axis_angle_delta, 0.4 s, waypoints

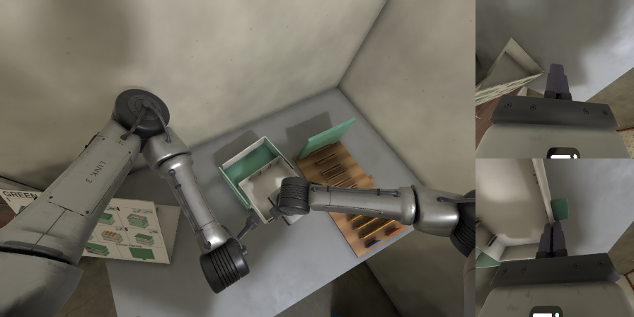R 381 -73 137, 0 0 -100, -61 -79 0, 2. L 223 70 199, 15 19 -97, -60 -77 -24, 0. Base. Head 17 66. Camera 217 18 816, 39 12 -91, 30 -95 0

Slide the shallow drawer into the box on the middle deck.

right position: 2.2 2.9 0.0; rotation: -0.01 -0.01 -1.00 0.5; gripper: 0.0
left position: 0.0 0.0 0.0
base: 0.0 0.0 0.0
